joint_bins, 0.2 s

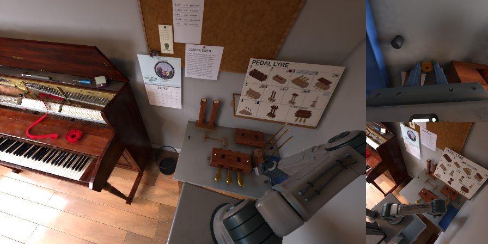R joints 46 67 11 113 -26 -8 -36, 446 -219 17, 26 9 -96, -33 95 0, 27. Torso joints 593. Base. Camera -2 172 920, 62 18 -76, 28 -96 0

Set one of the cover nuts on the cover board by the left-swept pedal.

128 128 128 128 128 128 128 1 128 128 128 128
